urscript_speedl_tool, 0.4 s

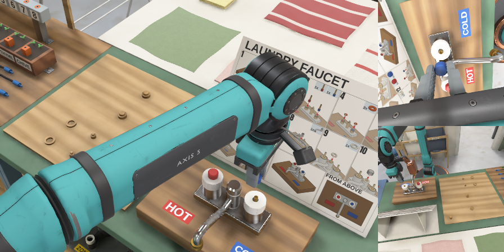R 129 685 527, -1 100 0, -58 0 -82, 21. Camera 873, 0 72 69, 100 0 0

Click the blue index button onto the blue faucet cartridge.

speedl(in_tool([0.006, 0.002, 0.009, 0.00, 0.00, 0.00]), a=5)
rq_move(233)
